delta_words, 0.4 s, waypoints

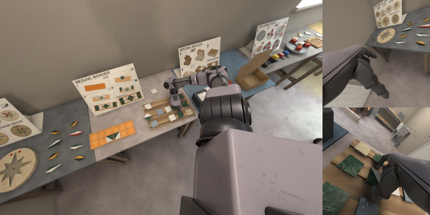R 124 835 467, -1 100 0, 24 0 -97, 31, tips 15 15 110, 24 78 111, 5 43 74, -11 40 66, -27 38 59. L -448 559 -246, 0 100 0, 98 0 -20, 72, tips 15 12 123, 26 -105 125, 5 -44 74, -11 -40 66, -27 -38 60. Base. Head -78 61. Camera 848, 0 88 48, 100 0 0

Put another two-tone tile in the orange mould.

R right 0 tipaway 0 close 7t501504498i499495498m500500500r500500499l500500500 L right 0t500500500i500501500m500500500r500500500l500500500 B500500500 E501500
